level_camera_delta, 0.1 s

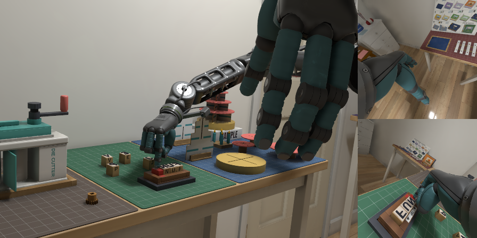R -34 308 1018, -8 94 -33, -46 -33 -83, 0, tips 21 44 81, 17 48 125, 6 44 74, -10 40 66. L 74 52 360, -24 95 21, -2 -22 97, 96, tips 15 12 123, 21 -106 124, 4 -106 125, -13 -107 122. Base. Camera 362, 1 18 98, 100 -7 0

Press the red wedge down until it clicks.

R500509500500500500500t501500501i500500500m500500501r500500500 L500500500 B500500500
